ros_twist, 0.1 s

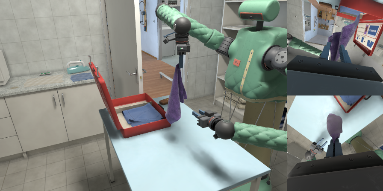R 639 45 482, 0 0 -100, -50 -87 0, 3. L 615 191 254, 2 -100 -8, 100 2 0, 30. Base. Camera 1218 1010 808, -31 -86 -41, -93 36 -4

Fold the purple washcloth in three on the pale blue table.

right_twist: {linear: {x: 0.000, y: 0.000, z: 0.003}, angular: {x: 0.00, y: 0.00, z: 0.00}}
right_gripper: {position: 0.000}
left_twist: {linear: {x: -0.049, y: -0.068, z: 0.025}, angular: {x: -0.05, y: 0.01, z: 0.15}}
left_gripper: {position: 0.029}
cmd_vel: {linear: {x: 0.000, y: 0.000}, angular: {z: 0.00}}
